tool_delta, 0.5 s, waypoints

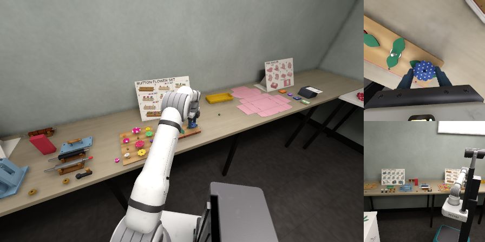R 74 636 746, 0 100 0, 51 0 86, 56. Base. Head -82 39. Camera 684, 0 63 78, 100 0 0

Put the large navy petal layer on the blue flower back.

R500500508500500500515 B500500500
